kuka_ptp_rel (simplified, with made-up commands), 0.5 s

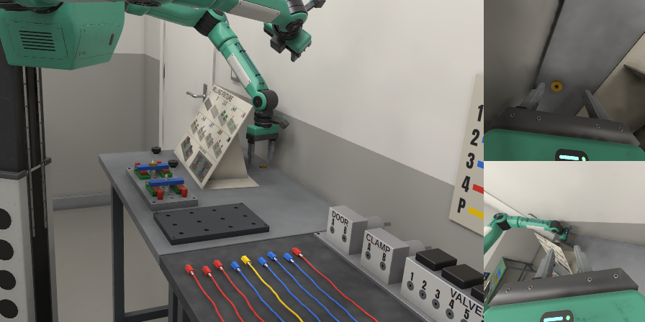R joints 94 32 -99 90 -35 38 -28, 630 42 449, -3 88 -48, 83 -25 -51, 40. L joints 74 56 -119 84 84 -47 -10, 537 449 37, 0 0 -100, -67 -75 0, 78. Torso joints 917. Base. Camera 727 -1286 549, -14 95 -29, 98 16 6

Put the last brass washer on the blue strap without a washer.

L: PTP_REL {A1 -2.44, A2 -1.23, A3 0.30, A4 -2.27, A5 -0.05, A6 1.82, A7 -0.47}
